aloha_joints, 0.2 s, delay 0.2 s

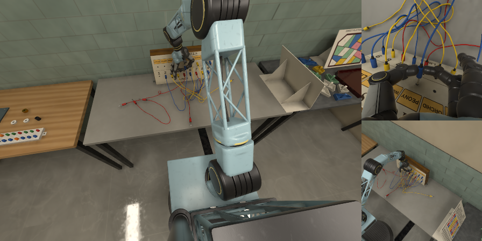R joints -6 39 5 85 -25 58 -76, 825 41 165, 7 -30 -95, -15 94 -31, 7, tips 0 -19 157, 30 95 176, 0 12 159, -30 107 171. Torso joints 495. Base. Camera 8 193 781, 52 -8 -85, -14 -99 0
[-0.111, 0.679, 0.079, 1.477, -0.431, 1.008, -1.326, 0.05, 0.000, -0.019, 0.157, 0.030, 0.095, 0.176, 0.000, 0.012, 0.159, -0.030, 0.107, 0.171, 0.495, 0.000, 0.000, 0.000]

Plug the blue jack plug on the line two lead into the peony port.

[-0.110, 0.694, 0.080, 1.450, -0.431, 1.018, -1.332, 0.00, 0.000, -0.007, 0.150, 0.030, 0.095, 0.176, 0.000, -0.008, 0.148, -0.030, 0.107, 0.171, 0.495, 0.000, 0.000, 0.000]
